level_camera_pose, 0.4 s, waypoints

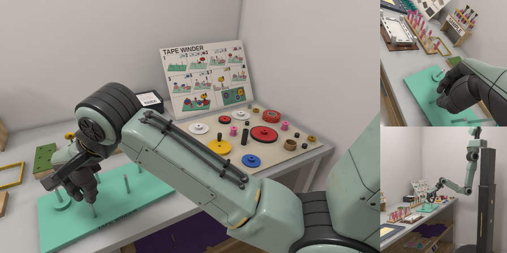R -225 381 320, 0 100 0, -83 0 55, 8, tips 19 43 148, 30 67 149, 8 72 150, -14 52 67. Base. Camera 483, 0 54 84, 100 0 0
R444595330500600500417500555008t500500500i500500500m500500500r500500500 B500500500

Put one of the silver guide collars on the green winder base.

R444597330500600500416500554000t499507498i500499500m500495498r500499500
